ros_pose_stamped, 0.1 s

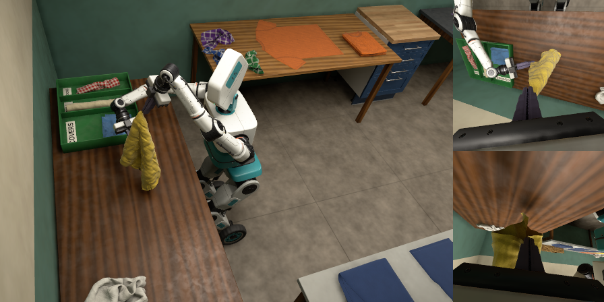R 532 19 192, -20 84 -50, -97 -23 0, 2. L 491 83 516, 34 -25 -91, -19 93 -32, 1. Base. Camera 690 1252 1606, -32 -59 -74, -93 34 12
right_pose: {position: {x: 0.5324, y: 0.0195, z: 0.1921}, orientation: {x: -0.679, y: 0.536, z: 0.395, w: 0.309}}
right_gripper: {position: 0.0017}
left_pose: {position: {x: 0.4910, y: 0.0827, z: 0.5165}, orientation: {x: -0.122, y: 0.969, z: -0.147, w: 0.157}}
left_gripper: {position: 0.0015}
base: {forward: 0.0000, left: 0.0000, turn_left: 0.000}

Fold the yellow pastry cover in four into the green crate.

right_pose: {position: {x: 0.5349, y: 0.0100, z: 0.1974}, orientation: {x: -0.683, y: 0.542, z: 0.377, w: 0.313}}
right_gripper: {position: 0.0004}
left_pose: {position: {x: 0.4952, y: 0.0854, z: 0.5153}, orientation: {x: -0.124, y: 0.966, z: -0.149, w: 0.172}}
left_gripper: {position: 0.0000}
